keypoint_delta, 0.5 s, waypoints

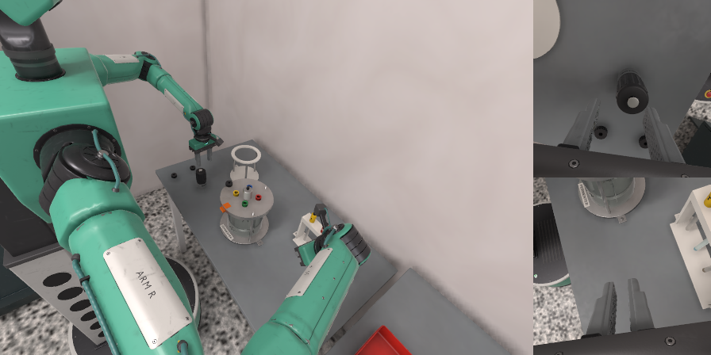R 173 622 388, -24 86 44, 88 0 48, 13. L -196 739 887, 0 100 -1, -68 -1 -73, 47. Base. Camera 895, 8 67 74, 99 -12 0

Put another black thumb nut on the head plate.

R500500500 L416591608534500482467500515 B500500500
